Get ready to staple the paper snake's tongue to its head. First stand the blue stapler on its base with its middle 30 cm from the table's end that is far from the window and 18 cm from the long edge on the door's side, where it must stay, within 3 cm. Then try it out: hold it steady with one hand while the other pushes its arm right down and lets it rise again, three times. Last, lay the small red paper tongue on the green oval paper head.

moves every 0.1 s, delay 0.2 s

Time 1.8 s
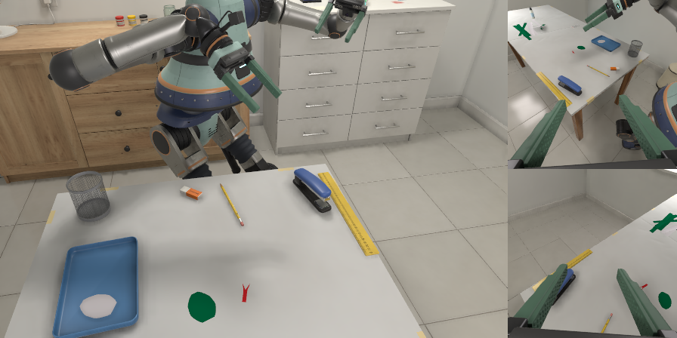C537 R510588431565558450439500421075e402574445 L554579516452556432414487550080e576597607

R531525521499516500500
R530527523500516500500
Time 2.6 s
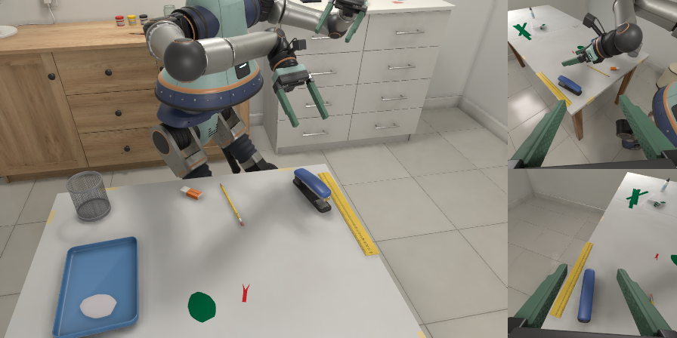C537 R536609449536557426410500456075e464567440 L554579516452556432414487550080e576597607

hold
hold
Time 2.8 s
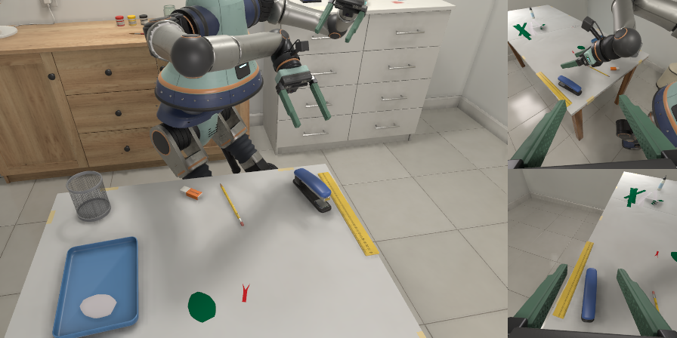C537 R536609449535557426410500457075e468565441 L554579516452556432414487550080e576597607

R500502500 L500502500
R500507500e500508500 L500507500e500507500
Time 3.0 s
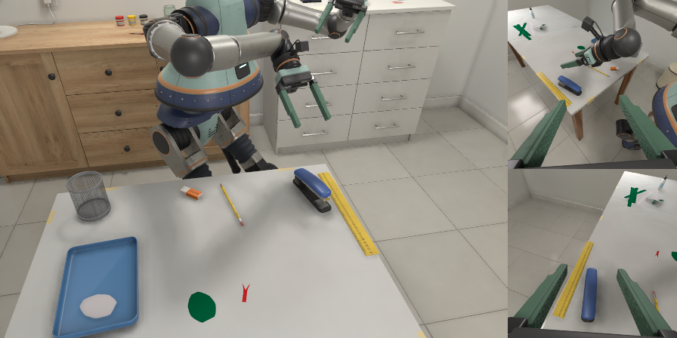C537 R536609449535557426410500457075e467565441 L554579516452556432414487550080e576597607

R500514500e500516500 L500514500e500514500
R500520500e500521500 L500521500e500520500
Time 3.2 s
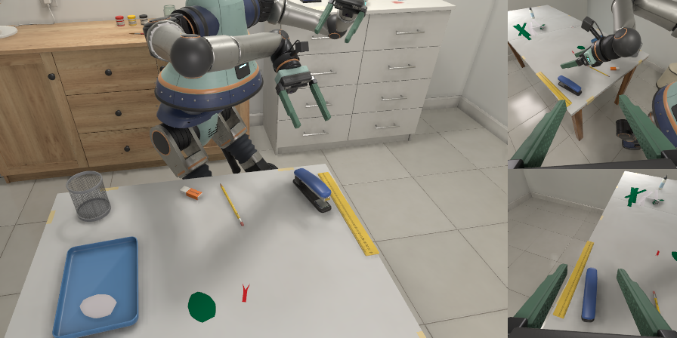C537 R536610449536557426410501457075e467565441 L554580516452555432414487550080e576597607

R500525500e501523500 L500525500e499524501
R500525500e501523500 L500525500e499523502
